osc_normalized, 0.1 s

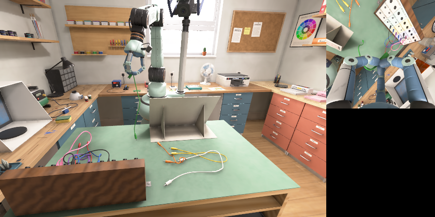R 433 -166 1228, 24 -22 -94, 17 -95 26, 1, tips 0 -10 133, 5 3 130, -8 6 134. Base. Camera 1138 -112 1339, -92 13 -38, 13 99 1

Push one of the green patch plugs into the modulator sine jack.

[-0.029, -0.074, -0.089, 0.017, 0.047, -0.023, 1.00, 0.000, 0.000, 0.000, 0.000, 0.000, 0.000, 0.000, 0.000, 0.000, 0.000, 0.000, 0.000]
